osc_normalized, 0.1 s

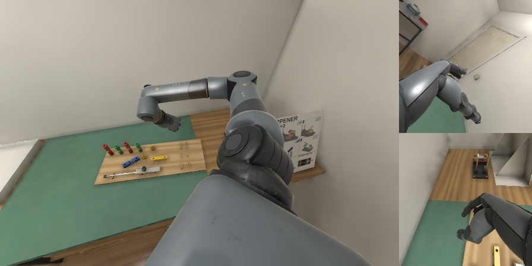R 503 -410 983, 53 -25 -81, -77 -53 -35, 19, tips 17 21 123, 26 71 125, 6 44 75, -13 40 67. L 485 277 1347, 75 -67 -2, -66 -74 11, 96, tips 17 13 122, 29 -106 123, 6 -107 125, -18 -107 121. Base. Head -57 48. Camera 93 -66 1477, 37 -56 -74, -83 -55 0

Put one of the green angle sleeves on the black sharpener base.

[0.064, 0.131, -0.003, -0.049, 0.010, 0.087, 0.60, 0.000, 0.000, 0.000, 0.000, 0.000, 0.000, 0.000, 0.000, 0.000, 0.000, 0.000, 0.000, 0.000, 0.000, 0.000, 0.000, 0.000, 0.000, -1.00, 0.000, 0.000, 0.000, 0.000, 0.000, 0.000, 0.000, 0.000, 0.000, 0.000, 0.000, 0.000, 0.000, 0.000, 0.000, 0.000, 0.000]
